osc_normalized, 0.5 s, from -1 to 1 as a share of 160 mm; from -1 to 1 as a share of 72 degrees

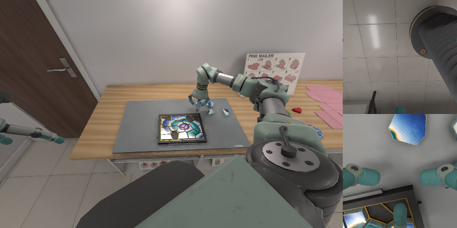R 487 -476 56, 0 0 -100, -96 -28 0, 52, tips 0 -34 135, 29 17 134, -29 17 135. L 394 220 316, 0 0 -100, 0 -100 0, 142, tips 0 82 147, 71 -41 147, -71 -41 147. Base. Head -31 48. Camera 93 -42 611, 57 -34 -75, -51 -86 0

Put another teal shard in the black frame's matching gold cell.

[-0.037, -0.546, -0.042, -0.002, 0.002, 0.278, 0.27, 0.000, 0.000, 0.000, 0.000, 0.000, 0.000, 0.000, 0.000, 0.000, 0.001, -0.002, 0.000, 0.000, 0.000, 0.000, -1.00, 0.000, 0.000, 0.000, 0.000, 0.000, 0.000, 0.000, 0.000, 0.000, 0.000, 0.000, 0.000, 0.000, 0.000]
